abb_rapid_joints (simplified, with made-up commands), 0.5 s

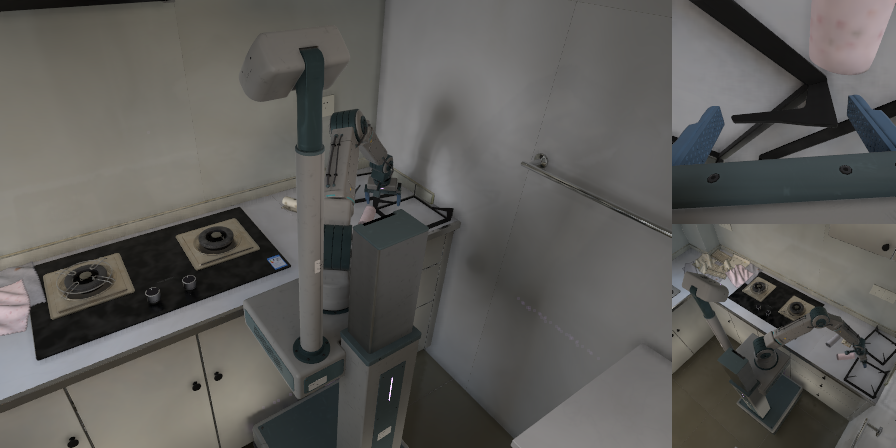R joints 38 56 -20 84 31 25 -27, 478 -523 35, 19 -29 -94, 72 69 -7, 110. Torso joints 543. Base. Camera -724 539 996, 68 -47 -56, -56 -83 2
MoveAbsJ [38.1,55.7,-19.7,83.7,31.1,24.9,-27.2], v10, fine, tool0;
g_MoveTo 110.0;
Set_torso [542.7];
Set_base [0.0,0.0,0.0];

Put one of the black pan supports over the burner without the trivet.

MoveAbsJ [38.1,55.6,-19.6,83.9,31.0,24.6,-27.3], v10, fine, tool0;
g_MoveTo 75.4;
Set_base [0.1,0.0,0.0];
